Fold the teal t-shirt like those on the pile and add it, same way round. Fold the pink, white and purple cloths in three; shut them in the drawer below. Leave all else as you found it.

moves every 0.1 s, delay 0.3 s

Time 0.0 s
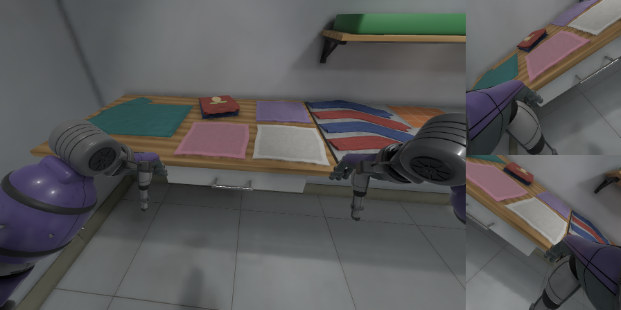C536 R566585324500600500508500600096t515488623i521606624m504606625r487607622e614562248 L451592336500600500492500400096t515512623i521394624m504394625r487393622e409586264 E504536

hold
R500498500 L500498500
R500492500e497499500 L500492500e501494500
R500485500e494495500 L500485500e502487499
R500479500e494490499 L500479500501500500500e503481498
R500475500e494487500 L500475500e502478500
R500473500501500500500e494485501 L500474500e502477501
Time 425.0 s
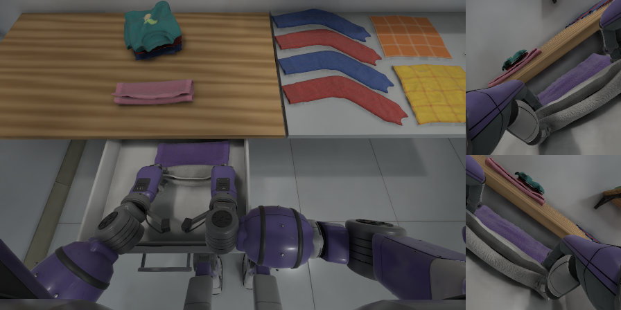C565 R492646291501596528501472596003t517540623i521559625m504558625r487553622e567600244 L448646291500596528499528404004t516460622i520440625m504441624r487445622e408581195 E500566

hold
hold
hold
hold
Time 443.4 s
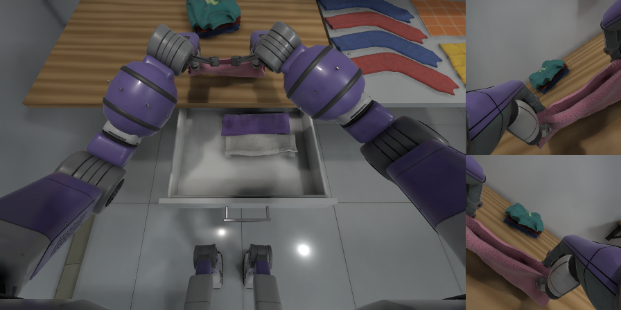C565 R519606370500597526498474597004t517541623i522560626m504559625r487554622e574575282 L475606369500597526503526403005t517460622i521440625m504440624r487445622e436587273 E500566

R508500476 L508500476m500505498e497506490
R508500475499501500500 L509500476499500500500
R509501474498501500500 L509501476498501500500
R510500475 L510500475
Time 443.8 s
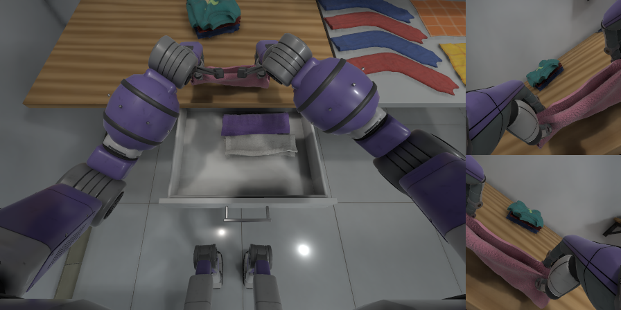C565 R523606360499597524498476597004t517541623i522560626m504559625r487554622e580577277 L478605359500597524502524403005t517460622i521440625m504440624r487445622e435590268 E500566

R511500474 L510501474
R512502472499500500500e519499484 L512502473499500501500
R514504470498501500500e520498482 L514504471498500501500
R516507469e521498478 L517507470498501500500
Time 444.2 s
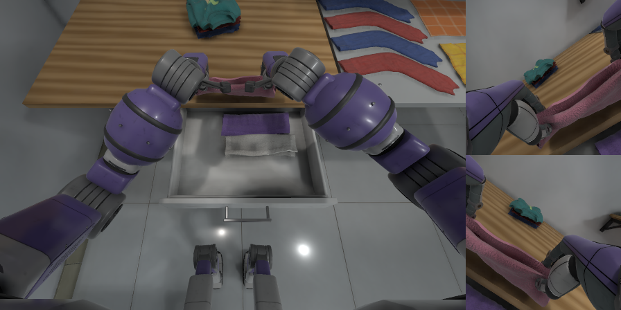C565 R526606349499597523499477597004t517541623i522560626m504559625r487554622e586579270 L482605349500597523501523403005t517460622i521440625m504440624r487445622e434593263 E500566

R517510468e522498475 L518509469
R518513467498500500500e523496473 L518512468499501500500
R519514467e522494472 L519514468
R519515469499501499500e521493472 L518515470498500500500
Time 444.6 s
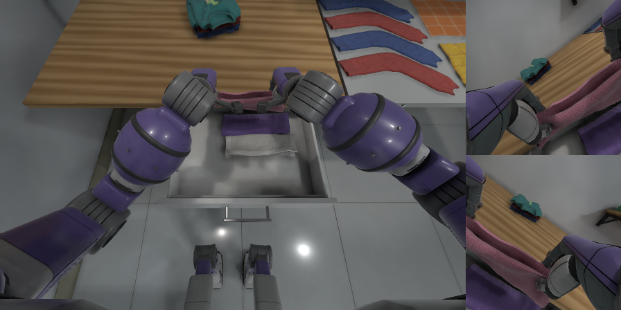C565 R532608337499598522500478598004t517541623i522560626m504559625r487554622e594579262 L488608337500598521501521402005t517460622i521440625m504440624r487445622e436596257 E500566

R517517469498501499500 L518517471
R516518472 L516518473498501500500
R514518476 L513518476
R510518479499501500500 L510518480499501500500e499503486
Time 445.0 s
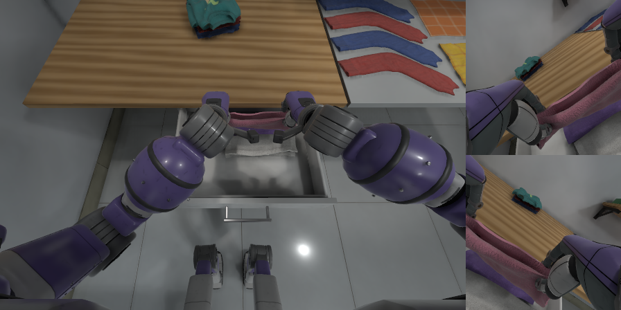C565 R540614323500598520500480598004t517540623i522560626m504559625r487554622e604576250 L495613323500598520500520402005t517460622i521440625m504440624r487445622e439600249 E500566

R507518483498501500500 L507518484
R503517488 L503518488
R501518491500500500500 L501518491
R500519493501500500500 L500519493i499512496
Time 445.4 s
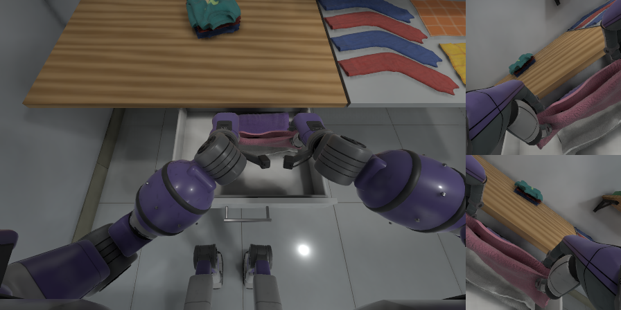C565 R545621313500598518501482598004t517540623i522559626m504559625r487554622e609574241 L500621314500598518499518402005t517460622i521440625m504441624r487445622e440602241 E500566

R500520494502500500500 L500520494501500500500
R500520495 L500520495502500500500
R500519495501500500500 L500519495r500501500
R500517495501500500500e498503495 L500517494501500500500
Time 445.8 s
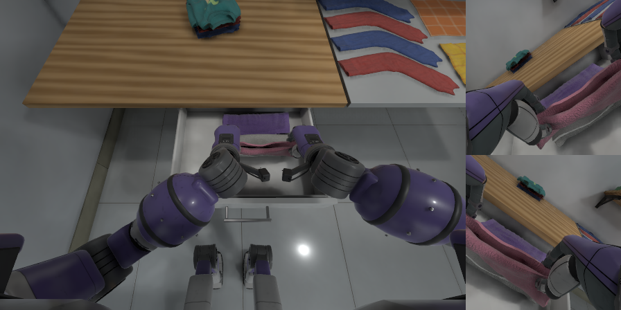C565 R546629309500598518501482598004t517540623i522559626m504559625r487554622e609575237 L501629310500598518499518402005t517460623i521440625m504441624r487445622e439602236 E500566

R500515493501500500500e499502496 L499515493
R500513493 L500513493
R500513491 L500513492e496499496
R500511492499500500500 L500511491
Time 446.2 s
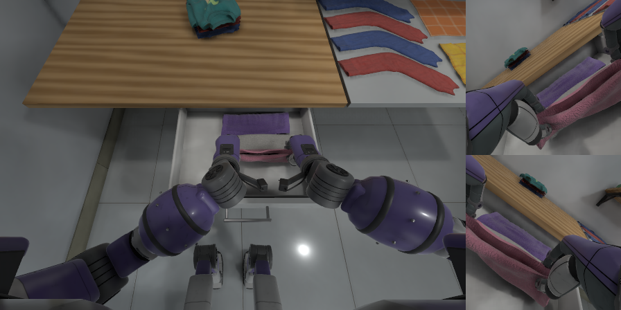C565 R545636307500598520501480598004t517540623i522559626m504559625r487554622e608577234 L501636308500598520499520402005t517460623i520440625m504441624r487445622e438602232 E500566

R500509492 L499510492499500500500i500513496
R500508492 L500509493
R500508493499500500500 L500507494499500500500m500505498
R500507495 L500506494499500500500t500484494
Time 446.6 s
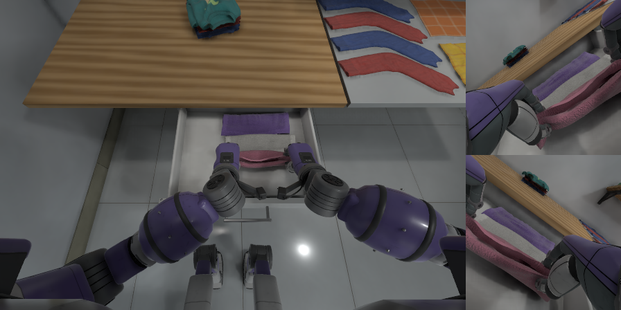C565 R545641304500598520501480598004t517540623i522559626m504559625r487554622e607578231 L501641304500598520499520402005t517460623i520440625m504441624r487445622e436602230 E500566

R500506495499500500500 L500506495498500500500
R500505496499500500500 L500505496m500505498r500501500
R500505496498500500500 L500505496499500500500i499513495
R500504497 L500504497499500500500t501483493m501506498
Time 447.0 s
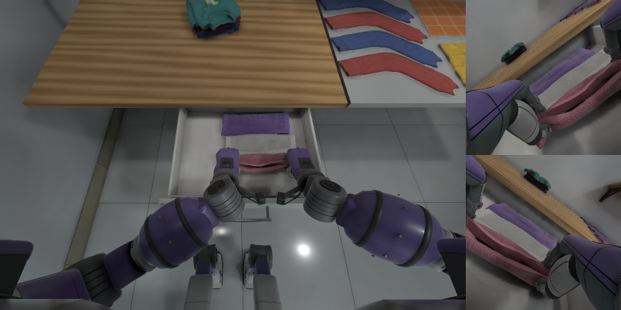C565 R545645301500598519501481598004t517540623i522559626m504559625r487554622e607579230 L501644302500598519499519402005t517461623i521441626m504441624r487445622e436602228 E500566

R500503497499500500500 L500503498
R500503498499500500500 L500502498499500500500
R500502498 L500502498
R500501499 L500502499499500500500
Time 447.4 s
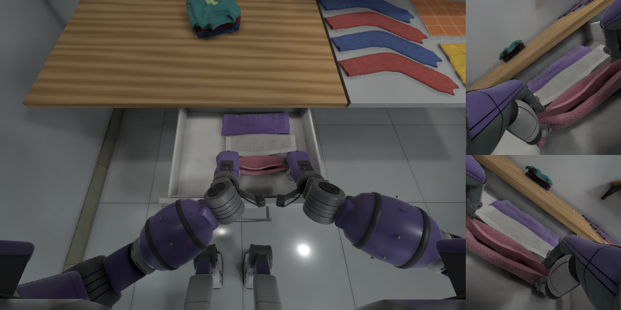C565 R545646300500599517501483599004t517540623i522559625m504559625r487554622e606579229 L501646300500599517499517401005t517461623i521441626m504441624r487446622e436602227 E500566

hold
hold
hold
R501500500498500500500t500514495i499488496m500494498 L501500500499500500500t500485494i500512495m500505498
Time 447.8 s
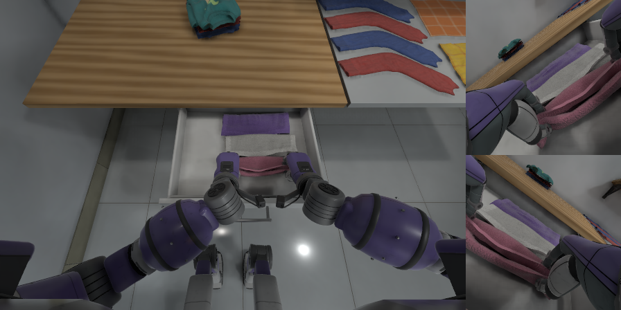C565 R545647299500599516501484599004t517540623i522559625m504559625r487554622e606579229 L501647300500599516499516401005t517461623i521441626m505441625r487446622e436602227 E500566

R501500499497500500500t499505498i499494498m500498499r500504500 L501499500497500500500t499494498i500506498m500502500r500497500
R501499499497500500500t499494501i499501500m500503500r500508500 L501499499497500500500t499505501i500498500m500497501r500492500
R500500498497500500500t498493501i500502500m500502500 L501500498497500500500t498507501i500498500
R500500498497500500500t498488501i500507500m500507500r500508500 L500500497497500500500t498511501i500493500m500492500r500491500
R500500497496500500500t499492501i500504500m500502500r500503500 L500500498496500500500t499507501i500497500m499496500r500497500
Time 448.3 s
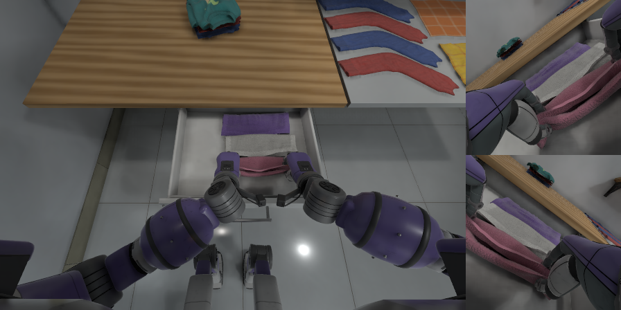C565 R546647299500599513501487599005t516539623i521560626m504559625r487556622e607579229 L501647300500599513499513401006t517462623i521441625m504441625r487444622e436602227 E500566

R500500497496500500500t500492500i500507499m500507500r500507500 L500500498496500500500t500507501i500492500m499492500r500494500
R500500498497500500500t500498500i500502500m500502500r500503500 L500500498497500500500t500501500i500497500m500498500r500498500
R500500497497500500500t500496500i500505500m500506500r500506500 L500501497497500500500t500504500i500495500m500495500r500494500
R500500497497500500500t500498500i500502500m500503500r500503500 L500501497497500500500t500501499i500499500m500499500r500498500
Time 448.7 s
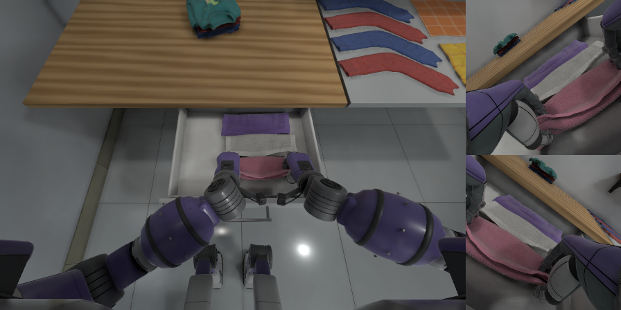C565 R546647297500600508501492600022t515528624i521565626m504564625r487564622e607578230 L501647298500600508499508400022t515472625i521435625m504435625r487436622e437602228 E500566

R500501497497500500500t500495500i500505500m500505500r500506500 L500500497497500500500t500506500i500495500m500495500r500494500
R500501498497500500500 L500500497497500500500i500495500m500495500
Ri500503500m500503500
Ri500502500m500502500 L500501500499500500500i500497500m500497500
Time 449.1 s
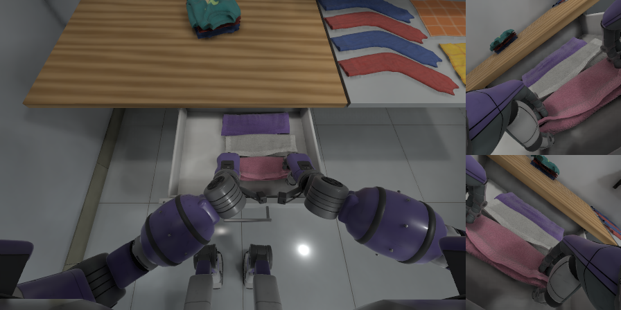C565 R546647296500600504501496600031t515524624i521570625m504570625r487570622e607578231 L501647297500600504499504400030t515475624i521430625m504430625r487431622e437602228 E500566

hold
hold
hold
R500497500499500500500t500499500i500501500 L500496500499500500500
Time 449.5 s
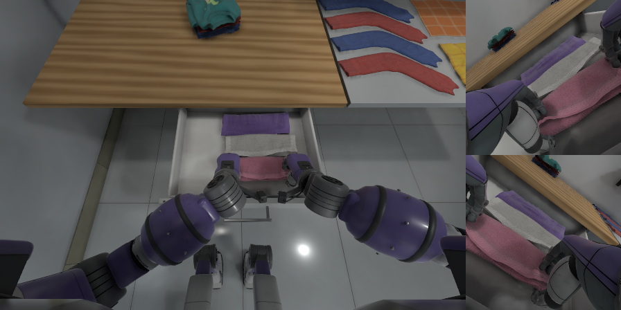C565 R546647296500600502501498600037t515521624i521573625m504573625r487574622e607578232 L501647296500600502499502400039t515480625i521425625m504425625r487426622e438602228 E500566

R500492501498500500500m500502500r500501500 L500492501498500500500t500501500m501500500r500499500
R500489502498500500500m500501500 L500489501498500500500i500501500
R500486502498500500500 L500487501498500500500m500501500
R500484502497500500500m500499500 L500484502497500500500e500500508
R500483502497500500500 L500483502497500500500
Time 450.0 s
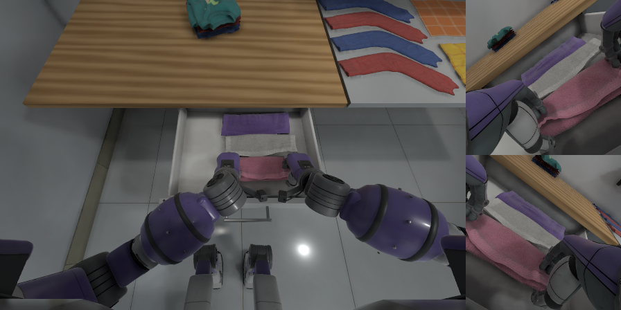C565 R545646296500600501501499600039t515520624i521574625m504574625r487574622e608577232 L501646296500600501499501400040t515480625i521425625m504425625r487426622e438602229 E500566

R500482503497500500500e505492509 L499482502497500500500
R500481502497500500500r500499500e505492510 L499481502t500499500i500501500m500501500
R499479502i500499500 L499479502498500500500
R498479502498500500500i499500500 L498479502497500500500m500499500r500501500
